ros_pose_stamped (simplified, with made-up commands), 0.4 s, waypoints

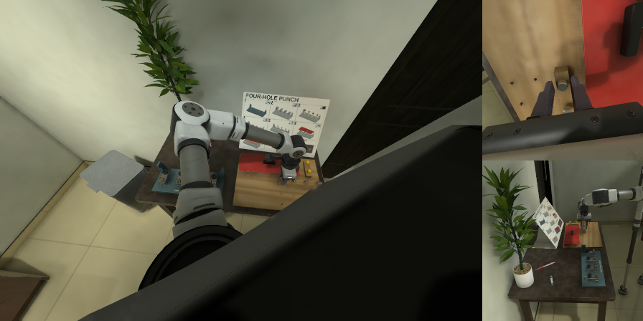R 481 -386 56, 0 0 -100, 86 -50 0, 29. Camera 235 -35 704, 53 -28 -80, -47 -88 0
pose: {position: {x: 0.4811, y: -0.3857, z: 0.0556}, orientation: {x: 0.867, y: 0.498, z: -0.002, w: 0.001}}
gripper: {position: 0.0294}

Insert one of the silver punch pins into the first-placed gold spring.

pose: {position: {x: 0.4811, y: -0.3857, z: 0.0563}, orientation: {x: 0.870, y: 0.494, z: -0.001, w: -0.002}}
gripper: {position: 0.0084}
